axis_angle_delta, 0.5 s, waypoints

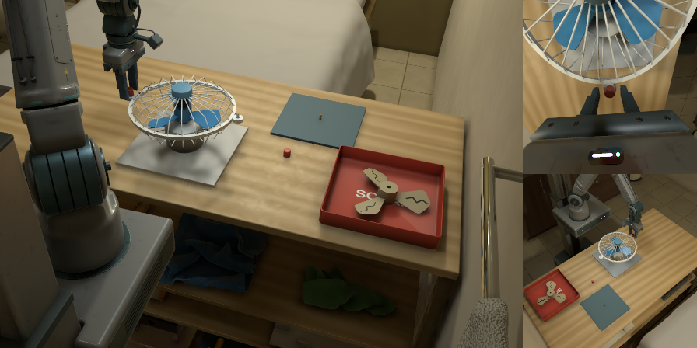R 506 113 136, 1 0 -100, -100 5 -1, 38. Base. Camera -529 -448 816, 76 17 -63, 24 -97 4

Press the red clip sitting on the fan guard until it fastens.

position: 0.0 -0.1 2.2
base: 0.0 0.0 0.0
